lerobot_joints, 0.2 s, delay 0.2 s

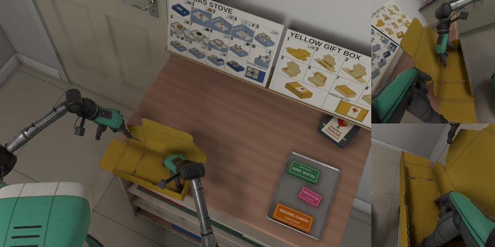R joints 39 33 -39 100 60 -72 -17, 486 -74 15, -10 2 -99, 54 84 -4, 71, tips 15 -12 123, 16 103 125, 6 44 75, -10 40 66, -22 39 60. L joints 50 45 -32 108 77 -84 -14, 482 144 149, -10 -1 -99, -52 85 4, 70, tips 15 12 123, 15 -101 125, 6 -44 75, -10 -40 66, -22 -39 59. Torso joints 242. Base. Camera -6 -404 1437, 44 23 -87, 45 -89 -2
{"right_j1.pos": 38.5, "right_j2.pos": 32.6, "right_j3.pos": -38.9, "right_j4.pos": 100.3, "right_j5.pos": 59.9, "right_j6.pos": -72.1, "right_j7.pos": -16.6, "right_grip.pos": 74, "right_thumb_x.pos": 14.8, "right_thumb_y.pos": -12.3, "right_thumb_z.pos": 122.8, "right_index_x.pos": 15.9, "right_index_y.pos": 103.5, "right_index_z.pos": 124.6, "right_middle_x.pos": 5.7, "right_middle_y.pos": 44.0, "right_middle_z.pos": 74.7, "right_ring_x.pos": -9.9, "right_ring_y.pos": 40.1, "right_ring_z.pos": 66.3, "right_little_x.pos": -21.7, "right_little_y.pos": 38.9, "right_little_z.pos": 59.6, "left_j1.pos": 49.6, "left_j2.pos": 44.9, "left_j3.pos": -32.4, "left_j4.pos": 107.9, "left_j5.pos": 77.4, "left_j6.pos": -83.9, "left_j7.pos": -14.1, "left_grip.pos": 72, "left_thumb_x.pos": 15.3, "left_thumb_y.pos": 12.2, "left_thumb_z.pos": 122.8, "left_index_x.pos": 15.0, "left_index_y.pos": -101.2, "left_index_z.pos": 125.1, "left_middle_x.pos": 6.3, "left_middle_y.pos": -43.6, "left_middle_z.pos": 74.7, "left_ring_x.pos": -9.7, "left_ring_y.pos": -39.8, "left_ring_z.pos": 65.7, "left_little_x.pos": -21.6, "left_little_y.pos": -39.1, "left_little_z.pos": 59.2, "t1.pos": 241.7, "forward.pos": 0.0, "left.pos": 0.0, "turn_left.pos": 0.0}

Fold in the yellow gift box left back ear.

{"right_j1.pos": 38.1, "right_j2.pos": 32.3, "right_j3.pos": -39.5, "right_j4.pos": 99.0, "right_j5.pos": 59.3, "right_j6.pos": -71.3, "right_j7.pos": -17.2, "right_grip.pos": 76, "right_thumb_x.pos": 14.2, "right_thumb_y.pos": -12.4, "right_thumb_z.pos": 122.9, "right_index_x.pos": 15.2, "right_index_y.pos": 106.1, "right_index_z.pos": 123.8, "right_middle_x.pos": 5.8, "right_middle_y.pos": 43.9, "right_middle_z.pos": 75.3, "right_ring_x.pos": -9.7, "right_ring_y.pos": 40.4, "right_ring_z.pos": 66.7, "right_little_x.pos": -21.5, "right_little_y.pos": 39.6, "right_little_z.pos": 59.6, "left_j1.pos": 49.8, "left_j2.pos": 44.7, "left_j3.pos": -32.5, "left_j4.pos": 107.4, "left_j5.pos": 77.4, "left_j6.pos": -84.0, "left_j7.pos": -14.4, "left_grip.pos": 73, "left_thumb_x.pos": 14.5, "left_thumb_y.pos": 12.1, "left_thumb_z.pos": 122.8, "left_index_x.pos": 14.9, "left_index_y.pos": -105.2, "left_index_z.pos": 123.3, "left_middle_x.pos": 6.1, "left_middle_y.pos": -42.9, "left_middle_z.pos": 74.2, "left_ring_x.pos": -9.8, "left_ring_y.pos": -40.1, "left_ring_z.pos": 65.0, "left_little_x.pos": -21.2, "left_little_y.pos": -38.3, "left_little_z.pos": 58.6, "t1.pos": 241.2, "forward.pos": 0.0, "left.pos": 0.0, "turn_left.pos": 0.0}
